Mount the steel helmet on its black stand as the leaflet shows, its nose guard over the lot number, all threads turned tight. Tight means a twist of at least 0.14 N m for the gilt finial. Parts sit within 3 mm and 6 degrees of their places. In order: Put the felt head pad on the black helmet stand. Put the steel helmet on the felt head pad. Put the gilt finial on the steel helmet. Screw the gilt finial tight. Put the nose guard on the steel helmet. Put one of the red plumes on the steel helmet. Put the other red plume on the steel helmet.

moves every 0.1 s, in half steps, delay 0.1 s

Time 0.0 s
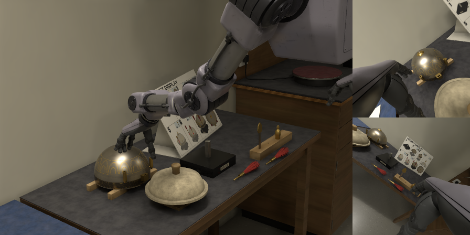C521 R650664716500600500421500562096t515488623i526605624m505606625r484606622l460602603e675558648 L462676648500600500579500439096t515512623i526395624m505394625r484394622l460398603e513600561

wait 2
Rr501490501l500498501
Rr504458494l505476507
Rr505437467l511447495
Rr503451447l512441467
Rr501480455l507464454
Rl501492467
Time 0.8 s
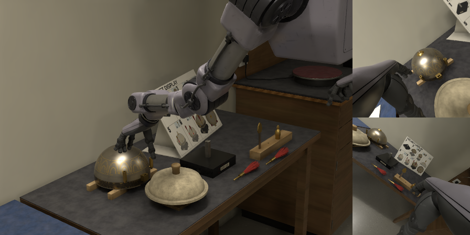C521 R650664716500600500421500562096t515488623i526605624m505606625r489542589l472546596e675558648 L462676648500600500579500439096t515512623i526395624m505394625r484394622l460398603e513600561

Rr500501493l499502486
Rl500501494
Rr500500499
L493498501504498502500
L483494502506496506500
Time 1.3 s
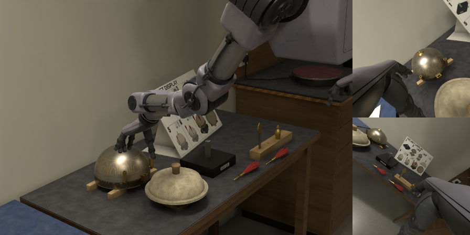C521 R650664716500600500421500562096t515488623i526605624m505606625r489540566l473538560e675558648 L462676648500600500579500439096t515512623i526395624m505394625r484394622l460398603e513600561

L472492501509492509500
L461486504514490512500
L451480503518490517500
L444474504522488518500
L438470506525488520500
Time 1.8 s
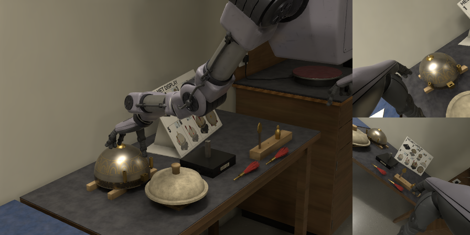C521 R650664716500600500421500561096t515488623i526605624m505606625r489540566l473537560e675558648 L453673649490599510582514445096t515512623i526395624m505394625r484394622l460398603e512600560

L434460508532490521500
L433452507536492521500
L435444507541494522500
L439434508543500521500
L451432508544506519500
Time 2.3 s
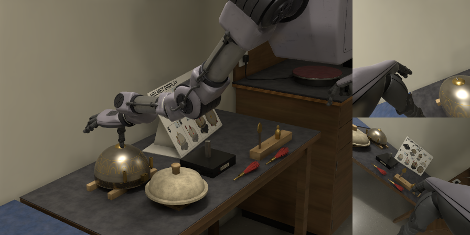C521 R650664716500600500421500561096t515488623i526605624m505606625r489540566l473537560e675558648 L434661651469587538581545462096t515512623i526395624m505394625r484394622l460398603e508601557

L456428506546510515500
L468424506547516509500
L478422504545522506500e483502482
L488424501543528500500e483502484
L499426497540536496500e482500483
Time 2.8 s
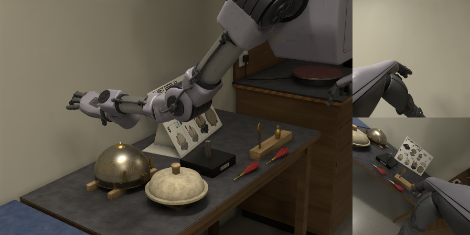C521 R650664716500600500421500561096t515488623i526605624m505606625r489540566l473537560e675558648 L423639655467559574570568477096t515512623i526395624m505394625r484394622l460398603e502601552

L506434492535538489500
L511440488527542483500
L516444483520544479500
L517452477514544473500
L515460472506544467500
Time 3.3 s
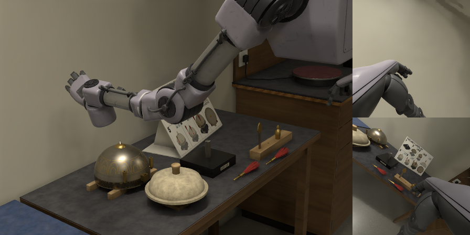C521 R650664716500600500421500561096t515488623i526605624m505606625r489540566l473537560e675558648 L427620653505535594569567471096t515512623i526395624m505394625r484394622l460398603e497601548

L514464469497542462500
L512468464491538461500
L507470461486534459500
L501472460480528457500
L497474458474522455500
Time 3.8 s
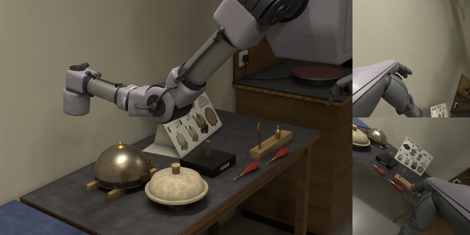C521 R650664716500600500421500561096t515488623i526605624m505606625r489540566l473537560e675558648 L432611644550527582572540443096t515512623i526395624m505394625r484394622l460398603e490598543

L496478457470516455500
L491480457467512455500
L487480457464506456500
L484482458463500458500
L483486459462496460500
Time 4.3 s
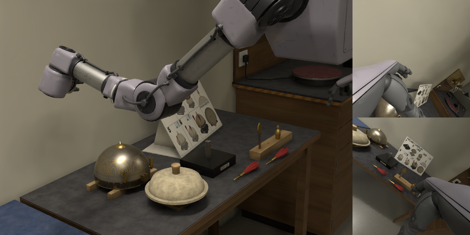C521 R650664716500600500421500561096t515488623i526605624m505606625r489540566l473537560e675558648 L431604631571522567570489429096t515512623i526395624m505394625r484394622l460398603e485596539

L480488457463492462500
L478488457464486465500
L479490459463484467500
L480490460467482469500
L478490461468480472500
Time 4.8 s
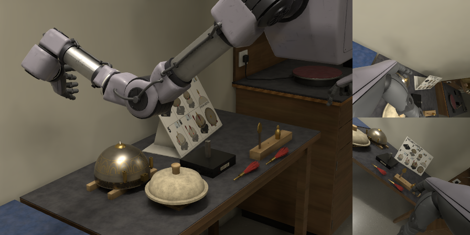C521 R650664716500600500421500561096t515488623i526605624m505606625r489540566l473537560e675558648 L426601619571520567564443449096t515512623i526395624m505394625r484394622l460398603e480593536

L479492462470480475500
L479492466473480479500
L483494468476480481500
L485494472481482485500
L486494475481484488500
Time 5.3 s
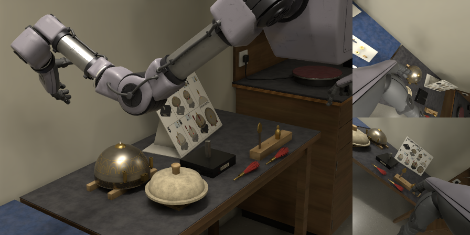C521 R650664716500600500421500561096t515488623i526605624m505606625r489540566l473537560e675558648 L420599610562523575555419479096t515512623i526395624m505394625r484394622l460398603e477590533

L490496481485486490500
L492496485490488493500
L495498488494492494500
L497500494495496497500
hold
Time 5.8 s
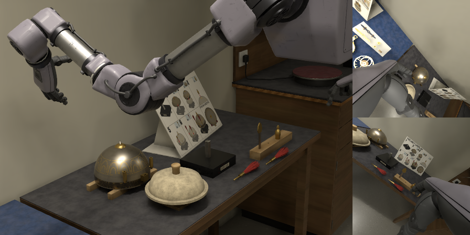C521 R650664716500600500421500561096t515488623i526605624m505606625r489540566l473537560e675558648 L417598604554527580549413497096t515512623i526395624m505394625r484394622l460398603e476590532

hold
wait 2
R501502503503500499500
R502504508506500497500
R503508515512500495500
R503512520517500493500
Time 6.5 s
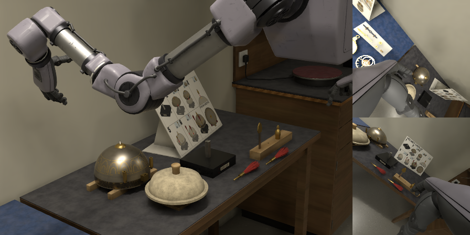C521 R650664717501600502421499561096t515488623i526605624m505606625r489540566l473537560e675559648 L417598604554528579548412498096t515512623i526395624m505394625r484394622l460398603e476589532

R504518522521500491500
R503522524521500486500
R502528526523500483500
R498532526524500481500
R489540521521500477500
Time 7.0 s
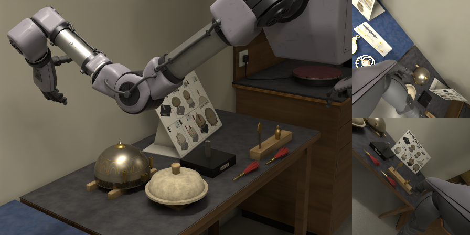C521 R651669724511597521421496561096t515488623i526605624m505606625r489540566l473537560e674569642 L417598604554528579548412498096t515512623i526395624m505394625r484394622l460398603e476589532

R478548516516498474500
R466554509512496473500e461574479 Le498500499
R449558502508494472500
R422560490498488474500
R402564484493484476500
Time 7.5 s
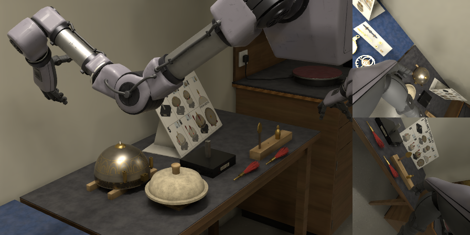C521 R644682728532588534419507558096t515488623i526605624m505606625r489540566l473537560e665588636 L417598604554528580548413498096t515512623i526395624m505394625r484394622l460398603e476589532

R379554481487478477500
R349548474483468480500
R330534471481460485500
R310520465479452489500
R291502459480446496500
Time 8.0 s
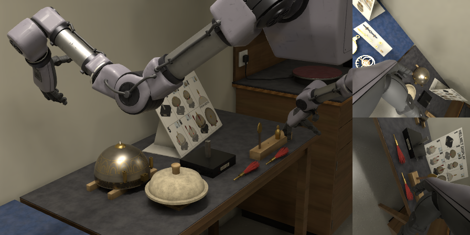C521 R609696721541585533411529534096t515488623i526605624m505606625r489540566l473537560e639608634 L417598604554528579548412498096t515512623i526395624m505394625r484394622l460398603e476590532

R274490444478444502500
R263486418476448510500
R274490389473462517500
R299496371469476520500
R328496368470486518500
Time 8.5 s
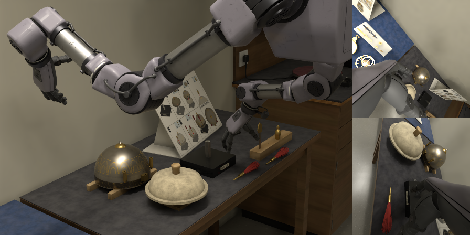C521 R547695701521593530405527483096t515488623i526605624m505606625r489540566l473537560e602615631 L417598604554528580548413498096t515512623i526395624m505394625r484394622l460398603e476590532

R351486376474490515500
R364478381476490515500
R383474395479490514500
R407474415482492509500
R423472428485492508500
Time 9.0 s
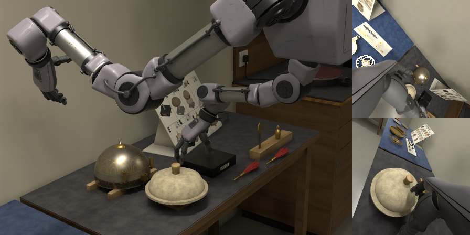C521 R506690667505599509406507468096t515488623i526605624m505606625r489540566l473537560e578614619 L417598604554528579548413498096t515512623i526395624m505394625r484394622l460398603e476589532

R441478437487494507500i501507498
R464486456493496505500
R484492483496498503500
hold
hold
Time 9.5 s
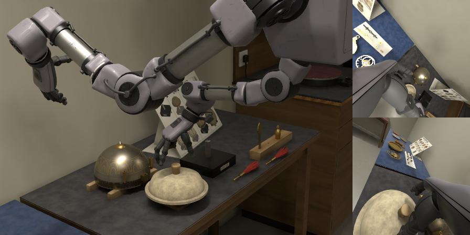C521 R492685652500600500407500463096t515488623i526606624m505606625r489540566l473537560e570612614 L417598604554528579548412498096t515512623i526395624m505394625r484394622l460398603e476589532

hold
hold
hold
R500512500t500502501i500498501m500498500
R502526501t500505501i499494501m500494500
